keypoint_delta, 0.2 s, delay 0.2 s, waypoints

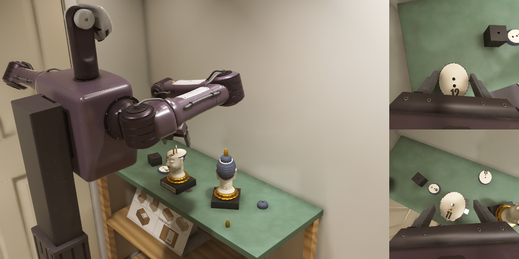R -94 746 1541, 16 87 47, 95 0 -32, 87. L -379 890 1801, 46 87 19, 38 0 -93, 71. Base. Camera 948, -1 41 91, 100 3 0

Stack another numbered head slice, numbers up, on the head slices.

R623510569553500509515500455 L601409412496501500500503492 B500500500
